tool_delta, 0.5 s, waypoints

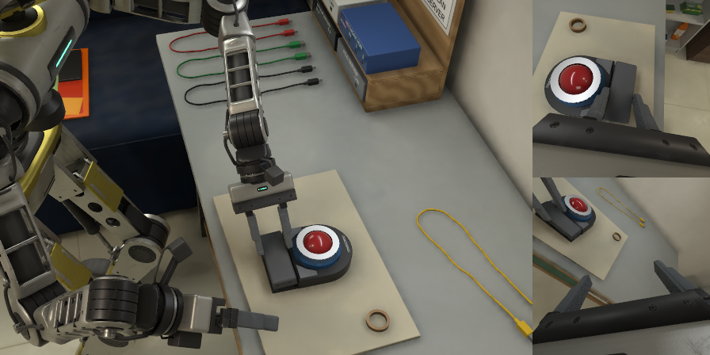R -27 887 532, 79 57 22, 60 -67 -44, 110. L 19 1004 760, 22 76 -61, -97 9 -24, 42. Base. Camera 1055, 0 74 68, 100 -1 0

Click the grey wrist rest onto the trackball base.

R500500500 L504499496500500500515 B500500500
